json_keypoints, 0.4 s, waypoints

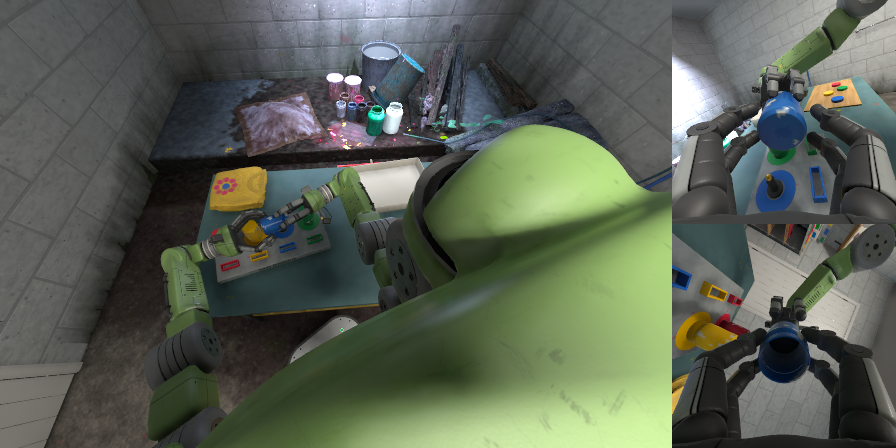R 472 -116 194, 5 100 -8, -46 10 88, 36, tips 19 -26 146, 18 26 146, -18 26 146, -18 -26 146. L 479 -69 194, -20 -98 0, -92 19 -34, 57, tips 19 37 147, 18 -36 147, -18 -36 147, -18 37 147. Base. Head -37 60. Camera 86 -41 800, 39 -30 -87, -60 -80 0
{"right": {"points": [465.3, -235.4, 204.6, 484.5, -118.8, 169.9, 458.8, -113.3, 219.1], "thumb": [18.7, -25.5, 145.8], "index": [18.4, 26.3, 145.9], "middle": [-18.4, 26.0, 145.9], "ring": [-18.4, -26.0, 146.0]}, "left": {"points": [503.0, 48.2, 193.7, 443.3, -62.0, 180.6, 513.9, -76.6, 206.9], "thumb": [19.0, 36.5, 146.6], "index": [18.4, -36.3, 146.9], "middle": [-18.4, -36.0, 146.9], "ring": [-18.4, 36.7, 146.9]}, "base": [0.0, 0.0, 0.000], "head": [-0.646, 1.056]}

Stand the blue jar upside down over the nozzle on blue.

{"right": {"points": [464.7, -236.6, 204.8, 480.3, -119.2, 176.8, 461.7, -115.2, 212.5], "thumb": [17.9, -8.4, 139.8], "index": [19.4, 0.3, 136.8], "middle": [-17.4, 1.0, 136.9], "ring": [-17.4, 0.0, 137.0]}, "left": {"points": [503.7, 47.0, 193.9, 447.8, -64.0, 182.1, 510.5, -77.1, 205.4], "thumb": [18.0, 31.0, 146.6], "index": [18.4, -30.3, 146.9], "middle": [-18.4, -30.0, 146.9], "ring": [-18.4, 30.7, 146.9]}, "base": [-0.1, -0.1, 0.000]}
